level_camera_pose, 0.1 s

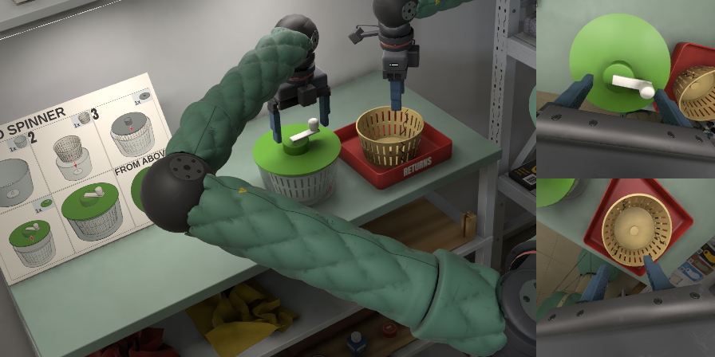R 168 933 1497, 0 100 -1, 21 1 98, 57. L -38 952 1441, -4 100 0, 88 3 47, 100. Camera 1963, -7 60 80, 99 11 0
R542733624500600499521501598057 L490738610496600500588503547100

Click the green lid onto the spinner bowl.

L491728604
